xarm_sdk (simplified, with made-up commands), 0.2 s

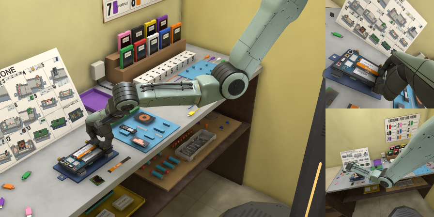R 519 450 40, -2 0 -100, 98 -17 -2, 0, tips 23 45 129, 25 68 130, 8 53 81, -13 50 73. Camera -282 1248 874, 48 -70 -52, -82 -57 1
arm.set_servo_cartesian([518.9, 449.9, 40.2, -178.8, 0.4, 80.1])
arm.set_gripper_position(0)
arm.move_thumb(22.5, 45.2, 129.3)
arm.move_index(24.7, 67.6, 130.4)
arm.move_middle(8.2, 53.0, 81.4)
arm.move_ring(-13.4, 49.9, 72.8)

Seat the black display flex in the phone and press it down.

arm.set_servo_cartesian([519.0, 449.9, 38.0, -179.2, 0.8, 80.1])
arm.move_thumb(23.0, 48.2, 127.9)
arm.move_index(25.4, 64.6, 130.1)
arm.move_middle(8.2, 53.0, 80.7)
arm.move_ring(-13.4, 49.9, 72.9)
